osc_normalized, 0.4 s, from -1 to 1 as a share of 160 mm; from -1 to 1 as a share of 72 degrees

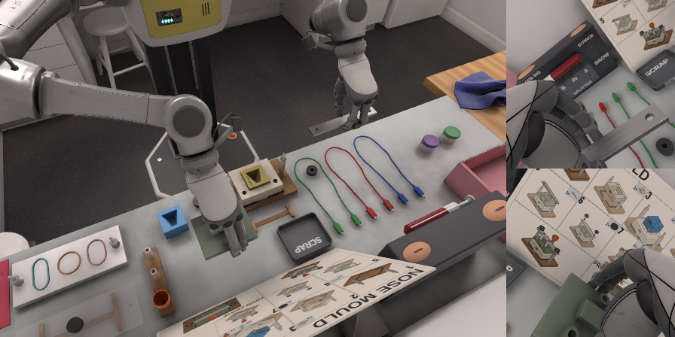R 718 -119 127, -1 0 -100, 100 1 -1, 86, tips 11 1 134, 26 103 136, 7 103 136, -11 47 60. L 590 239 159, 0 0 -100, -100 0 0, 19, tips 15 -32 134, 26 -67 136, 7 -68 135, -11 -47 60. Base. Camera 1002 -201 716, -53 26 -81, 42 91 1

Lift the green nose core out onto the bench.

[0.047, -0.051, -0.414, 0.000, 0.000, 0.000, -0.36, 0.000, 0.000, 0.000, 0.000, 0.000, 0.000, 0.000, 0.000, 0.000, 0.000, 0.000, 0.000, 0.000, 0.000, 0.000, 0.000, 0.000, 0.000, 0.91, 0.000, 0.000, 0.000, 0.000, 0.000, 0.000, 0.000, 0.000, 0.000, 0.000, 0.000, 0.000, 0.000, 0.000, 0.000]
